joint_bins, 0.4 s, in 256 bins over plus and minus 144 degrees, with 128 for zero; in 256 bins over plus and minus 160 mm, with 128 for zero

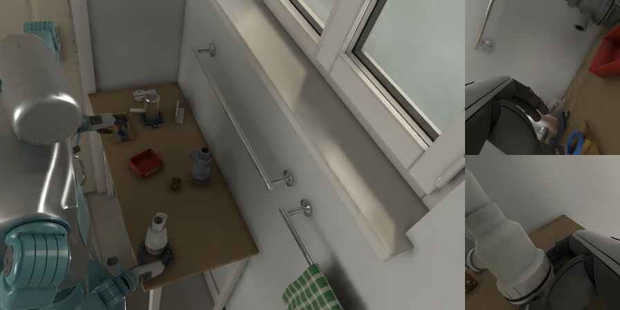R joints -20 19 -27 104 21 5 62, 337 -59 780, 35 88 -31, 93 -37 0, 51, tips 15 12 124, 21 78 125, 4 79 126. L joints 49 84 -127 129 -59 -87 118, 284 419 835, 49 37 -79, -85 3 -52, 47, tips 15 -16 124, 21 -78 125, 4 -78 125. Torso joints 314. Base. Camera 184 -605 1949, 34 56 -76, 93 -31 19

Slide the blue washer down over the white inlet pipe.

128 128 128 128 128 128 128 97 128 128 128 128 128 128 128 128 128 129 129 128 128 129 131 129 135 128 130 128 129 126 128 128 126 128 128 128 128 128
